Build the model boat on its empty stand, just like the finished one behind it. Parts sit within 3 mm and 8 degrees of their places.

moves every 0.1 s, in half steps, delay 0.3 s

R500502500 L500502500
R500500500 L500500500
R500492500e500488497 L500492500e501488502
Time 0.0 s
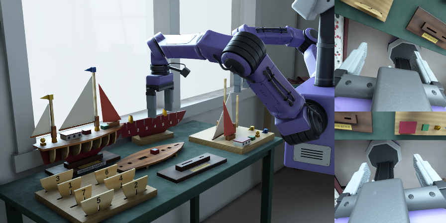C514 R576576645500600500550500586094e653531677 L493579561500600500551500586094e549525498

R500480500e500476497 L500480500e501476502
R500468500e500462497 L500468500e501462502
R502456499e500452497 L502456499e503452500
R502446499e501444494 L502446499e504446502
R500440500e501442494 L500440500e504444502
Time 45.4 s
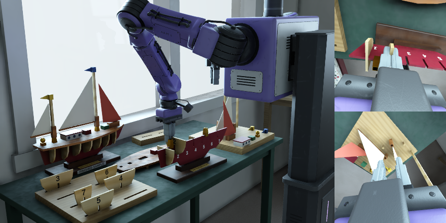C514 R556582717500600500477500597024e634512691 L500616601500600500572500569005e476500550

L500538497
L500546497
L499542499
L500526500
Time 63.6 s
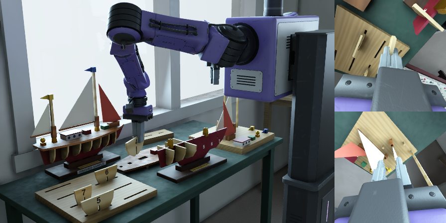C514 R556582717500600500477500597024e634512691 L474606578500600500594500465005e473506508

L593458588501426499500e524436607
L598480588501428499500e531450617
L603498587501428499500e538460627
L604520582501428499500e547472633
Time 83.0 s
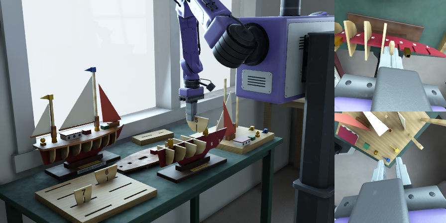C514 R587582712500600500490500600024e661512675 L524602623500600499572501569005e517478574

hold
hold
hold
L497504500
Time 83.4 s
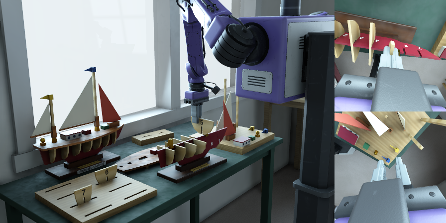C514 R587582711500600500490500600024e661512675 L528605627500600500572500570005e521482580

L494508501
L494514501
L496520499
L497530500
L500538500
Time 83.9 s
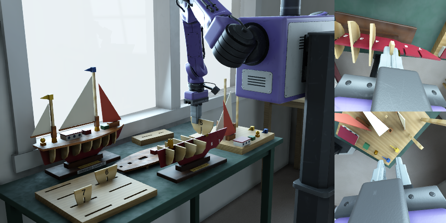C514 R587582711500600500490500600024e661512675 L527606627500600500572500570005e521482580

L500542500
L500540500
L500532500
L500524500
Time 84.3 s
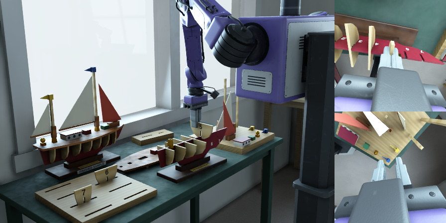C514 R587582711500600500490500600024e661512675 L527611627500600500572500570005e521485582

hold
hold
hold
hold
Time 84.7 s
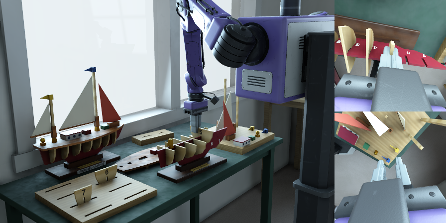C514 R587582711500600500490500600024e661512675 L527616627500600500572500570005e521489585

L498520499
L498538499
L500546500
L499540502
L499526502
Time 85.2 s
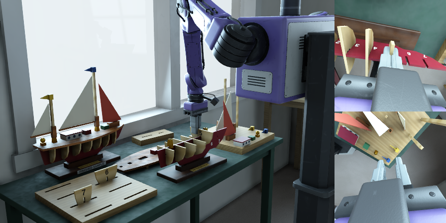C514 R587582711500600500490500600024e661512675 L527617627500600500572500570005e521490585

hold
L500506500
hold
hold
